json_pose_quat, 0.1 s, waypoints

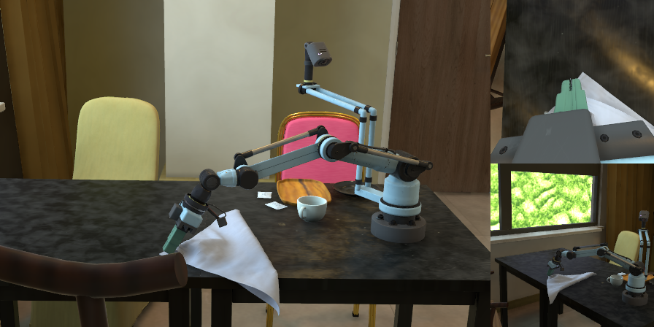R 657 -208 27, 47 -18 -87, -37 -93 0, 2. Camera 1416 1206 717, -56 -79 -27, -82 57 2
{"arm": {"position": [0.657, -0.208, 0.027], "rotation": [0.047, 0.949, -0.182, 0.255], "gripper": 0.002}}

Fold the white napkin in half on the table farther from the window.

{"arm": {"position": [0.649, -0.205, 0.069], "rotation": [0.047, 0.949, -0.181, 0.254], "gripper": 0.005}}
